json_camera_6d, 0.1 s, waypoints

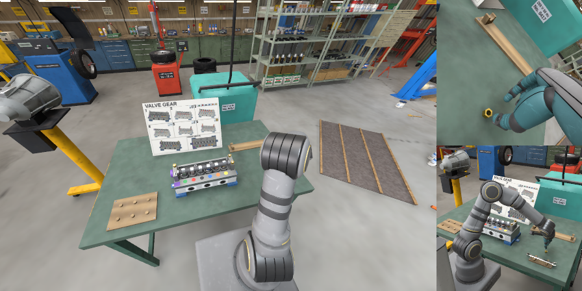R 285 92 766, 0 72 69, -26 -67 69, 13, tips 13 21 105, 13 58 106, 5 36 62. Base. Camera 652, 0 -72 -70
{"arm": {"position": [0.285, 0.092, 0.766], "rotation": [-0.966, 0.179, -0.189, -0.260, -0.671, 0.694], "gripper": 0.013, "thumb": [0.013, 0.021, 0.105], "index": [0.013, 0.058, 0.106], "middle": [0.005, 0.036, 0.062]}, "base": [0.000, 0.000, 0.000]}

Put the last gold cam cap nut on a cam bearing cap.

{"arm": {"position": [0.285, 0.118, 0.789], "rotation": [-0.962, 0.189, -0.199, -0.275, -0.668, 0.691], "gripper": 0.012, "thumb": [0.013, 0.023, 0.105], "index": [0.013, 0.056, 0.105], "middle": [0.005, 0.036, 0.062]}, "base": [0.000, -0.001, 0.000]}
